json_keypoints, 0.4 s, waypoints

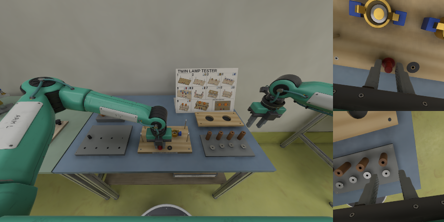R 491 -424 142, -1 0 -100, -6 -100 0, 38. L 438 33 39, 0 0 -100, 1 -100 0, 27. Base. Head 0 42. Camera 138 -2 553, 74 0 -67, 0 -100 0
{"right": {"points": [491.4, -423.5, 261.8, 492.5, -394.9, 141.7, 489.1, -452.8, 141.9]}, "left": {"points": [437.5, 32.3, 158.7, 438.4, 9.1, 38.6, 437.8, 55.9, 38.7]}, "base": [0.0, 0.0, 0.000], "head": [0.001, 0.735]}

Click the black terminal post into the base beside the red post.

{"right": {"points": [491.7, -423.5, 261.3, 492.7, -394.9, 141.2, 489.2, -452.9, 141.4]}, "left": {"points": [437.7, 33.0, 181.6, 438.6, 9.9, 61.5, 438.1, 56.7, 61.7]}, "base": [0.0, 0.1, 0.000], "head": [-0.002, 0.734]}
